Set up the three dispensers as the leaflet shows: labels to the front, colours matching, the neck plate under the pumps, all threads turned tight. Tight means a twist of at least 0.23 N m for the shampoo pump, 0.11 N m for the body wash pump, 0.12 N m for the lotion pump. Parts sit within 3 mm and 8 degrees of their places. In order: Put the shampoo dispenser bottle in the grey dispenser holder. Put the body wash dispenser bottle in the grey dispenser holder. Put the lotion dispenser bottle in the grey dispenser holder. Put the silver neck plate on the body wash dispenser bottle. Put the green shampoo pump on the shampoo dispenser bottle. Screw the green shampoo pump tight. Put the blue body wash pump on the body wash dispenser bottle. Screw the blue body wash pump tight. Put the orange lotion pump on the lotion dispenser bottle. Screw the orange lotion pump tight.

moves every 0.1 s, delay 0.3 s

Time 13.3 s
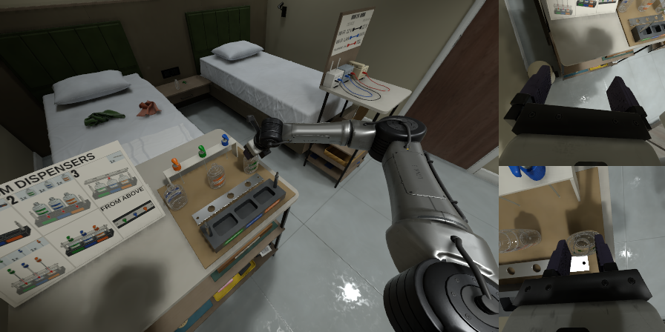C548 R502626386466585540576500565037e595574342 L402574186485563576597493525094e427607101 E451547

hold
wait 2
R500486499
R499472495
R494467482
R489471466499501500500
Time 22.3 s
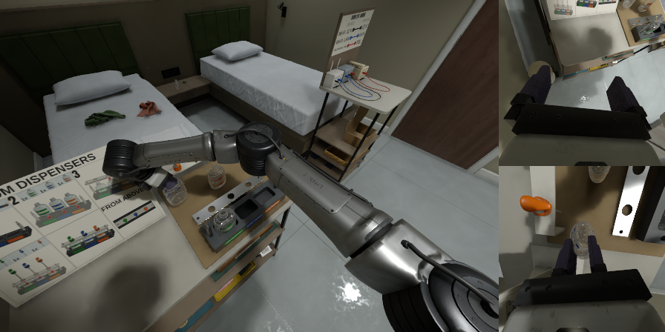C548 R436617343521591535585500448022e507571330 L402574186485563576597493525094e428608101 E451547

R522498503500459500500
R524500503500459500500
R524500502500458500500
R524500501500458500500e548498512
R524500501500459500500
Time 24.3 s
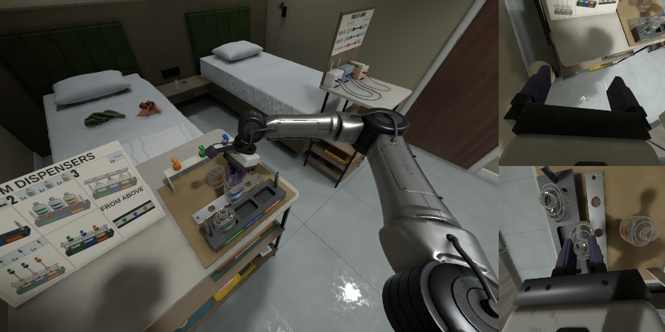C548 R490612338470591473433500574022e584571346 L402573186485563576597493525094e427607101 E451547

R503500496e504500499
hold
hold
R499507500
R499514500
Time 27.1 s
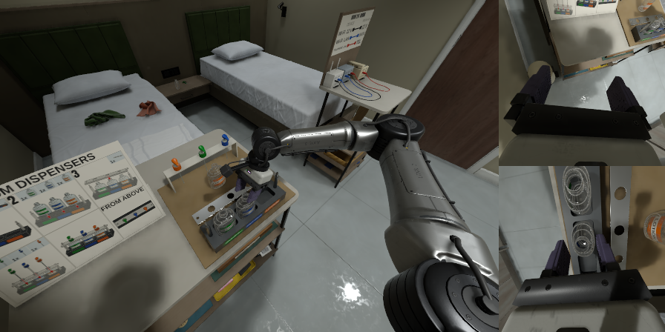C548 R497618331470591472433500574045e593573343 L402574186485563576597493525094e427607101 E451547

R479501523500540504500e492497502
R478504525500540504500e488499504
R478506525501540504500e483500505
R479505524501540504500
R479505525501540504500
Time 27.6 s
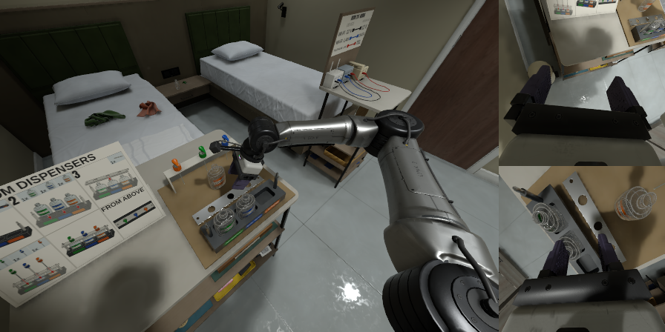C548 R488612341456590493480498598050e590571344 L402574186485563576597493525094e428608102 E451547

R480505525501540503500
R481504523501538503500
R483504521501535503500
R488504516501526502500
R493503510501516502500
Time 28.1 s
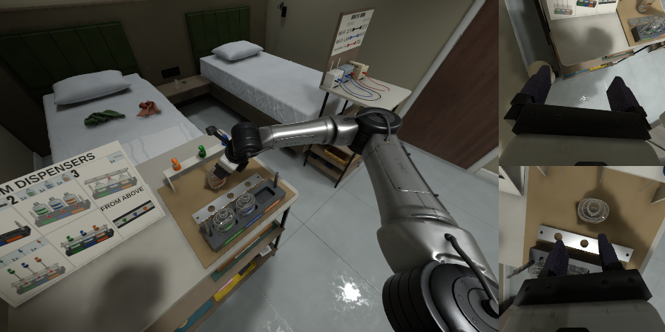C548 R477614354458587527551498586050e578571347 L402574186485563576597493525094e427607101 E451547

R498501504501507501500
R500501501500502500500
hold
hold
R497508503
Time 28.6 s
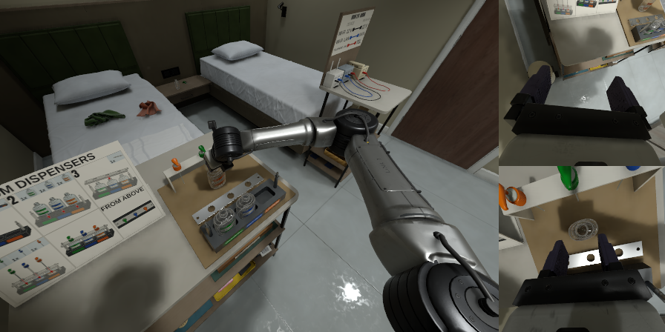C548 R472616361469585543581500559050e568572348 L402574186485563576597493525094e427607101 E451547

R494516507e492504500
R493519509e491505500
R494517509e492505500
R495517508
R495513506
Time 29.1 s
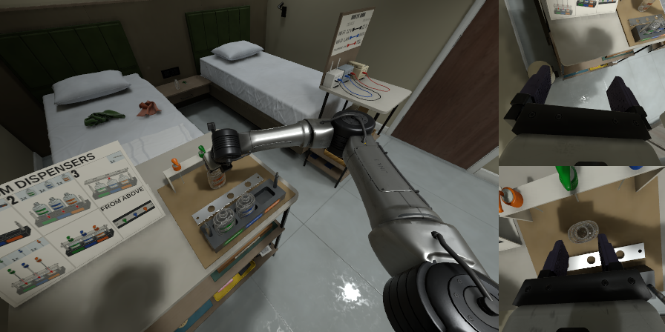C548 R471620363469585542581500559050e566574348 L402574186485563576597493525094e428608101 E451547

R497507504500501500500
hold
hold
R500500500500500500460
R500501500500500500460
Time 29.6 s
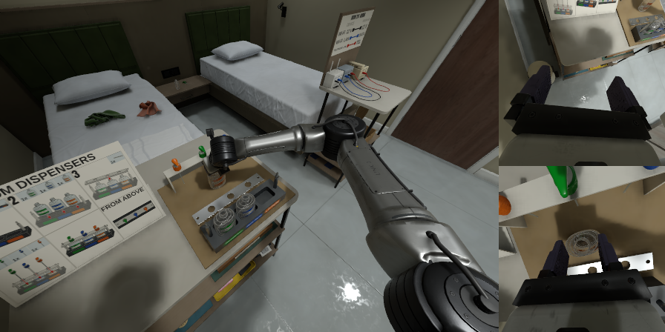C548 R468627366469585543581500558050e563576348 L402574186485563576597493525094e428608101 E451547

R500500500500500500460
hold
hold
R500500500500500500460
hold
hold
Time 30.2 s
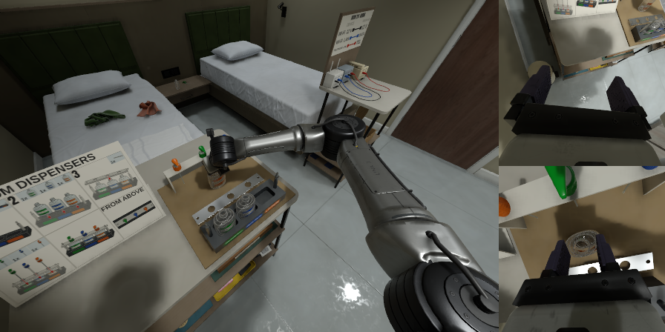C548 R468627366469585543581500558041e563577348 L402574186485563576597493525094e428608101 E451547

hold
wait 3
R500490499
R503478499
R512468498
R524467496500501500500
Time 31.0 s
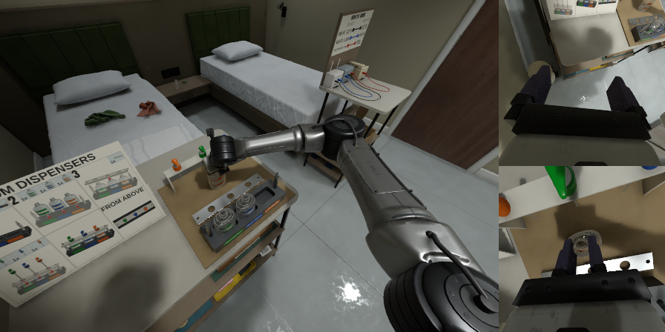C548 R468627366469585543581500558022e563577348 L402574186485563576597493525094e428608101 E451547

R537478492500502500500
R545491490500503500500
R548498489500503500500
R548500488499503499500e545497490
R547501484499503499500e544498488
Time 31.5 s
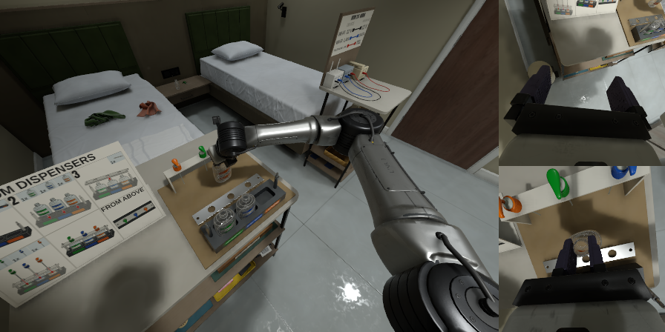C548 R477614364470585543582500557022e573572348 L402574186485563576597493525094e428608101 E451547

R545502479500503500500e542500486
R541503474e538501485
R535503471
R525503475
R517502482
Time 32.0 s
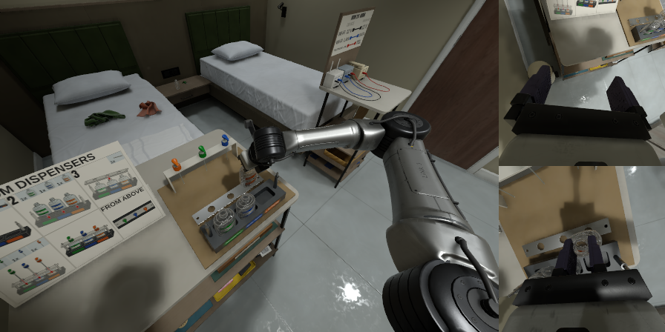C548 R502613356472585545585500552022e597571342 L402574186485563576597493525094e427607101 E451547

R508501490
hold
hold
hold
R500507500
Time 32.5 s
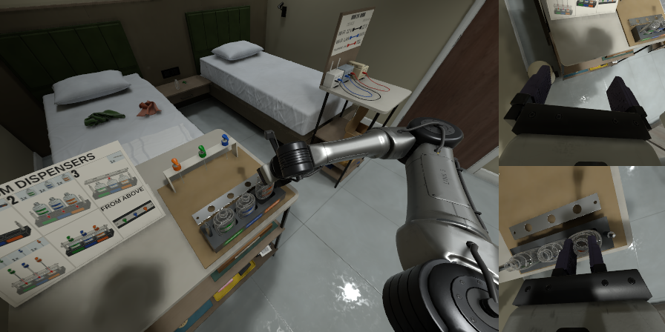C548 R514613345472585545585500552022e608571336 L402574186485563576597493525094e427607101 E451547

R500514501
R500517501
R500516500
R500515499
R500514499
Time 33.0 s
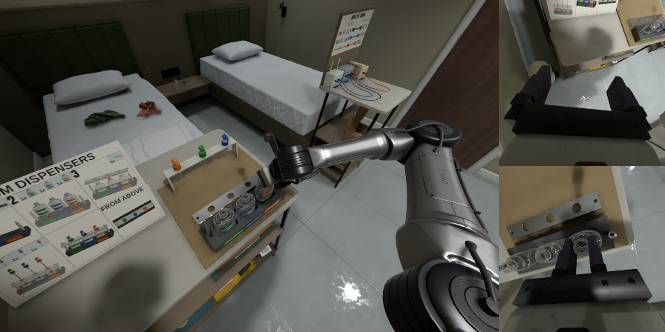C548 R514616345472585545585500552022e608572336 L402574186485563576597493525094e427607101 E451547

R500508500
hold
hold
R500501500500500500523
hold
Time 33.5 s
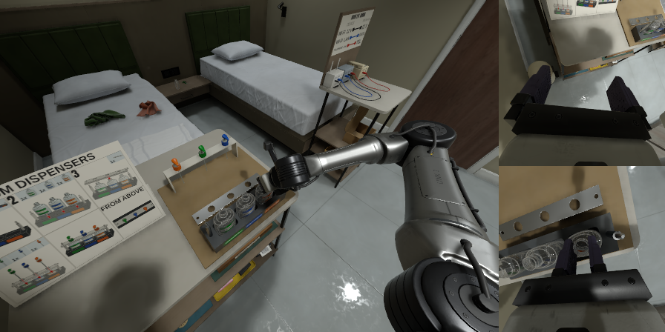C548 R514624345472585545585500552022e607573337 L402574186485563576597493525094e427607101 E451547

hold
R500500500
hold
hold
R500493500
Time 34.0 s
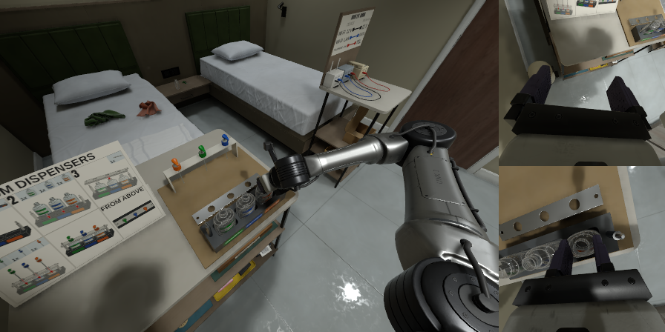C548 R514624345472585545585500552040e607573337 L402574186485563576597493525094e427607101 E451547

R499482500
R495473501500496500519
R486471502500488499500
R479477503500478499500
R474486502500468499500
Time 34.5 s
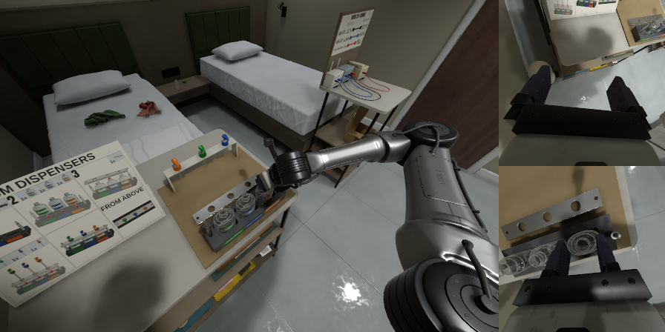C548 R514619345472585545585500553045e608573337 L402574186485563576597493525094e427607101 E451547

R472495502499463499500
R469499502499461500500e487496506 Le500501500
R467501502500461500500
R467501503500461500500
R467503502500460500500
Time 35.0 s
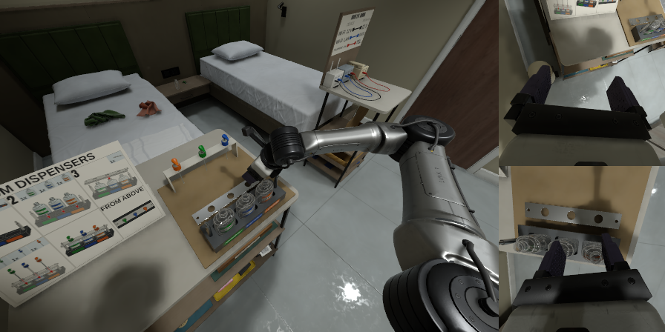C548 R502610346456586525549500587064e605571338 L402574186485563576597493525094e427607101 E451547

R468504502500460500500
R473507501500461499500
R480510500500462499500
R488511499500466500500
R495509499500473500500
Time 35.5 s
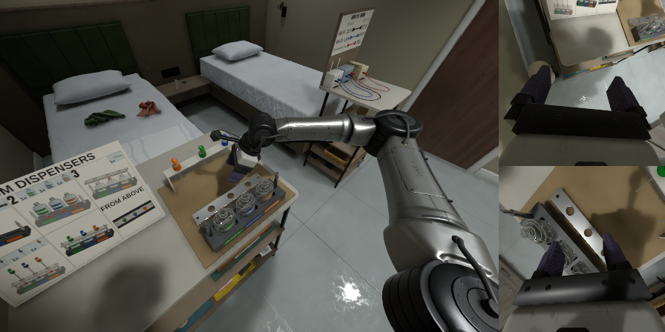C548 R484612348451586489478500598064e590571344 L402574186485563576597493525094e427607102 E451547

R499506499501483500500e490500502
hold
hold
R500500500500500500500
R500500500
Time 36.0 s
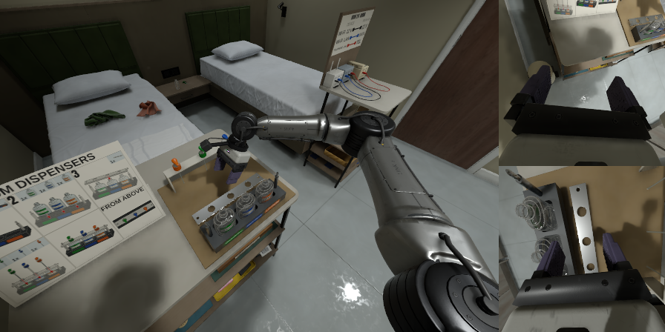C548 R480616347462587468436500577064e578573347 L402574186485563576597493525094e427607102 E451547

hold
R500506500
R500516500
R500528500
R501539500
R500542500
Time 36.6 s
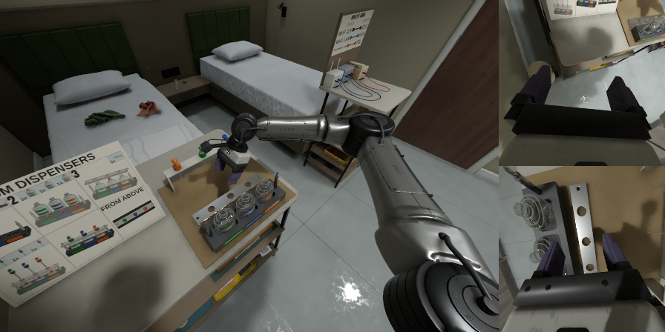C548 R480618347462587468436500576064e578573347 L402574186485563576597493525094e427607101 E451547

R500539500
R500531500
R500522500
R500517501
R500516500
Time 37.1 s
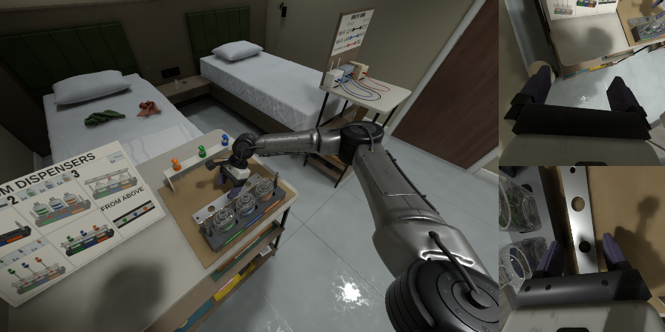C548 R480638347462587468435500576064e576580347 L402574186485563576597493525094e427607102 E451547

R500515500e498502500
R500515500
R500511500
hold
hold
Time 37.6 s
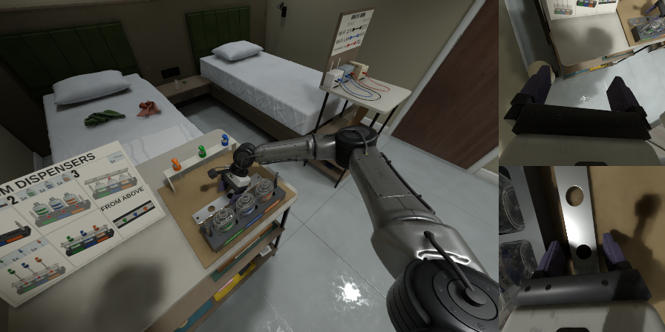C548 R480647347462587468436500576064e575584347 L402574186485563576597493525094e427607102 E451547

R500499501500500500460
R500500501500500500460
R500500500500500500460
R500500499500500500460
R500500500500500500460
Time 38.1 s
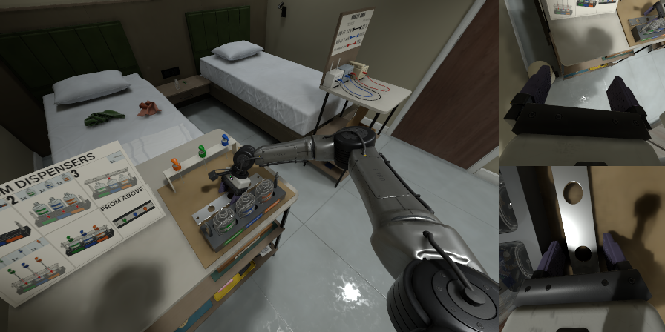C548 R480649347462587468436500576064e574584347 L402574186485563576597493525094e427607102 E451547

R500500500500500500490
R500500500500500500490
R500500500500500500490
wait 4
R500489500
R500477500
R500462501
R500453501
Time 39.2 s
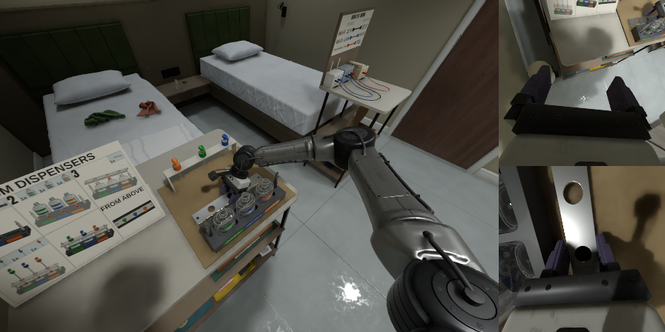C548 R480649347462587468436500576046e574585347 L402574186485563576597493525094e427607102 E451547

R501448499
R503450496
R511455487e516483498
R520464477e523483496
R527479468
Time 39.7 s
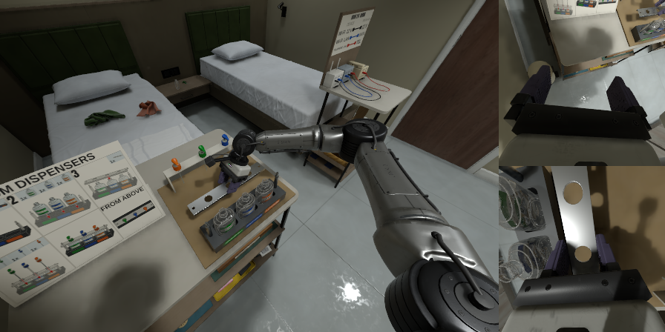C548 R480629347462587468436500577046e577578347 L402574186485563576597493525094e427607102 E451547

R529493465
R524499470
R517501479
R508501490
hold
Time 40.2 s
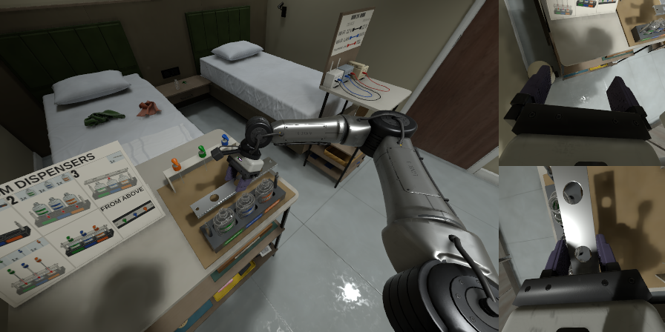C548 R491614335462587468436500577046e590571344 L402574186485563576597493525094e427607102 E451547

hold
hold
hold
R500502500
R500503500
R500505500
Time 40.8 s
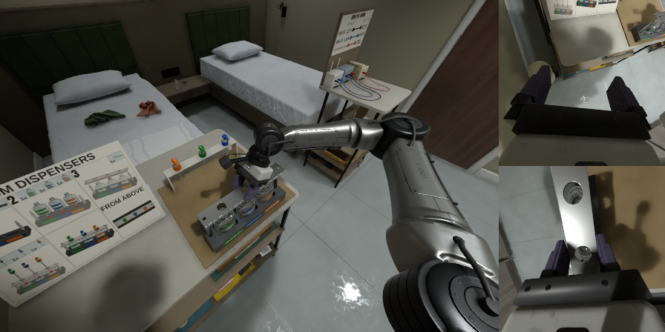C548 R495614329462587468436500576046e594572343 L402574186485563576597493525094e427607102 E451547

R500505500
R500505501
R500505501
R500506500
R500506500
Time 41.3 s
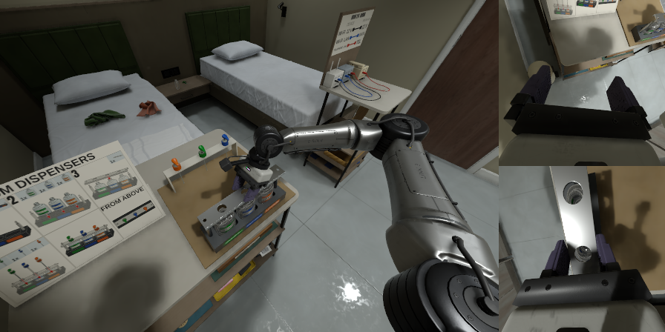C548 R495616329462587468436500576046e594572343 L402574186485563576597493525094e427607102 E451547

R500505500
R500505500
R500505500
R500505500
R500505500
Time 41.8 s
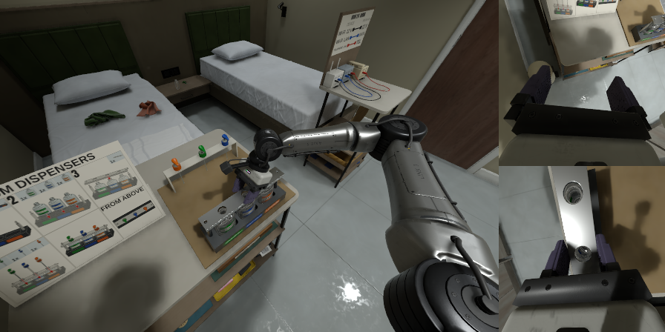C548 R495619329462587468436500576046e594573343 L402574186485563576597493525094e427607102 E451547

R500506500
R500506500
R500505500
R501505500
R501505500
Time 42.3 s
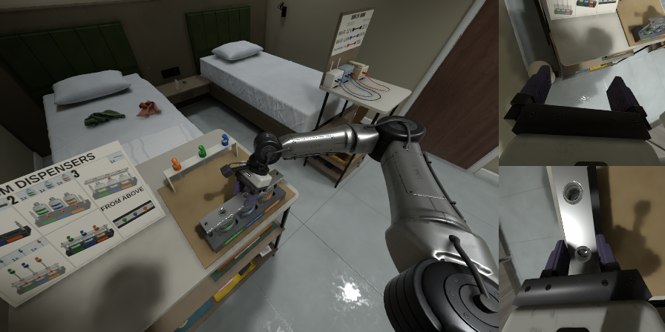C548 R495622329462587468436500576046e594574343 L402574186485563576597493525094e427607102 E451547

R500504500
hold
R500500500
hold
hold
hold
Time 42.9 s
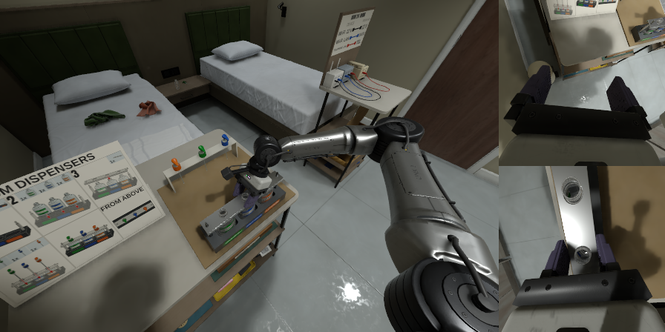C548 R495624329462587468435500576046e594575343 L402574186485563576597493525094e427607102 E451547

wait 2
R500489501500500501500
R500478501499500502500
R500474501498501502500
R500478500498501502500
R500487500
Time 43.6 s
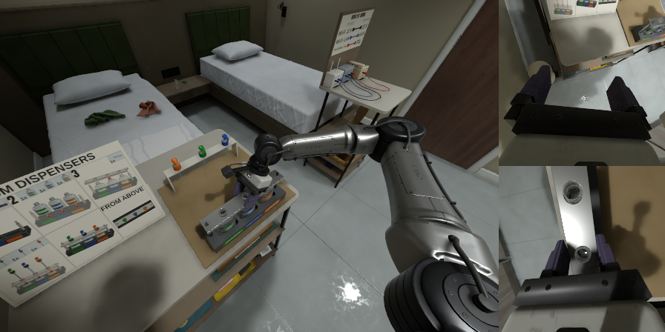C548 R495622329461586468436500576046e594574343 L402574186485563576597493525094e427607102 E451547

R500495500
hold
hold
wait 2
R500502500
R500504500
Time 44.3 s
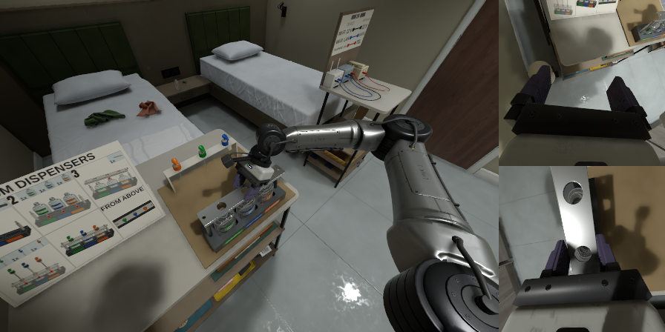C548 R495614329459585466436500577046e596573342 L402574186485563576597493525094e427607102 E451547

R500505500
R500505500
R500505500
R501505500
R501506500
R500506500
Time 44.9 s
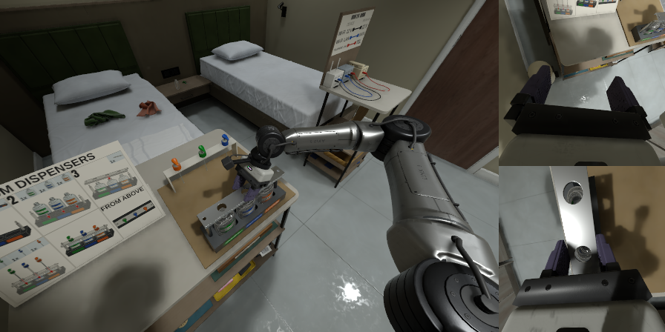C548 R495616329459585466436500577046e596573342 L402574186485563576597493525094e427607102 E451547

R500505500
R500505500
R500506501
R500506500
R500505500
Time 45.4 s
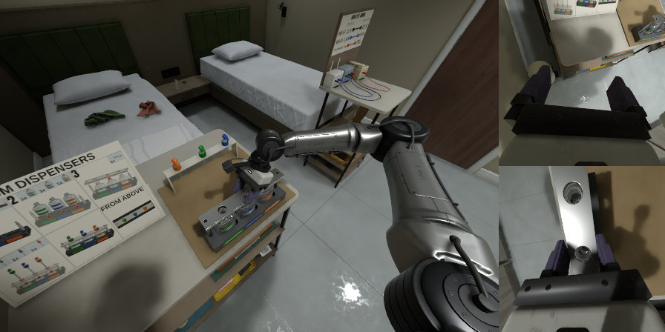C548 R495619329459585466436500577046e596574342 L402574186485563576597493525094e427607101 E451547

R500505500
R500506500
R500506500
R500505500
R500506500
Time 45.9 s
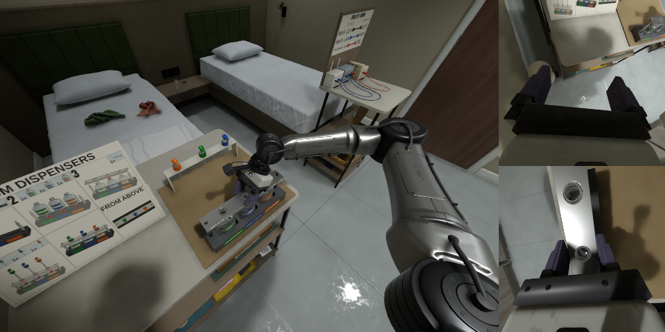C548 R495622329459585466436500577046e596575342 L402574186485563576597493525094e427607102 E451547

R500505500
R500500500500500500500
hold
hold
hold
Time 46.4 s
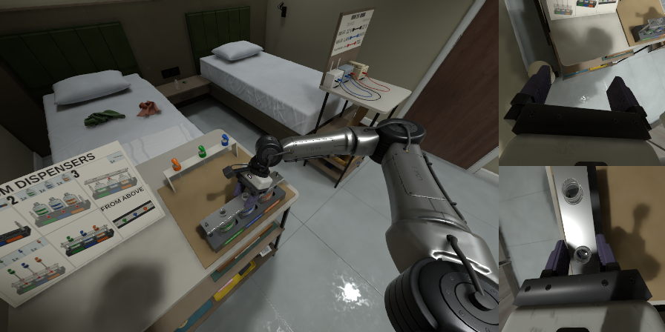C548 R495624329460585466436500577046e595575342 L402574186485563576597493525094e427607101 E451547

hold
hold
R500500500500500501518
hold
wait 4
R500498500
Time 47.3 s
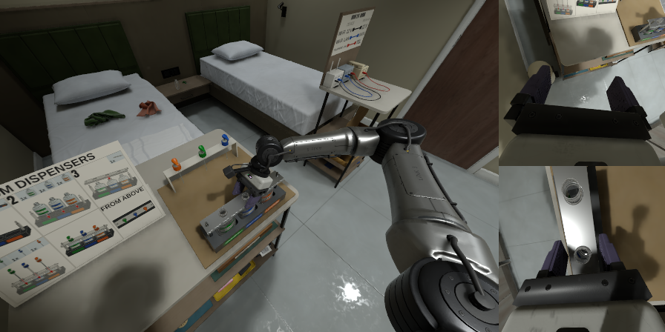C548 R495624329459585467436499577058e595575342 L402574186485563576597493525094e427607102 E451547

R500488500
R499476502500501499486
R491469512500507496500
R481469524500515493500
R472479535501522490500
